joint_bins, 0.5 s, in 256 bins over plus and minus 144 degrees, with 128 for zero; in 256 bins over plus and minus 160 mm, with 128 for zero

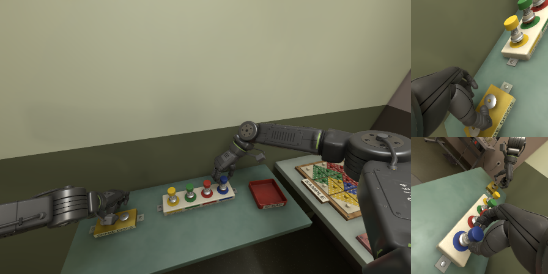R joints 93 51 -106 86 129 -61 -73, 519 -201 848, 0 -1 -100, -7 100 -1, 28, tips 12 19 104, 21 60 106, 6 60 106, -9 36 47, -18 35 43. L joints 103 51 -125 118 48 -41 65, 503 160 817, 0 0 -100, -92 40 0, 24, tips 13 -14 91, 13 -65 92, 5 -37 63, -8 -34 56, -18 -32 50. Torso joints 631. Base. Camera 140 -24 1319, 79 -22 -57, -27 -96 0

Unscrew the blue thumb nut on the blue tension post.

139 131 115 146 81 143 209 105 129 128 128 127 128 127 128 127 127 128 126 135 128 127 132 128 128 128 128 128 128 128 73 128 128 128 128 128 128 128 128 128 128 128 128 128 128 128 128 128 128 128
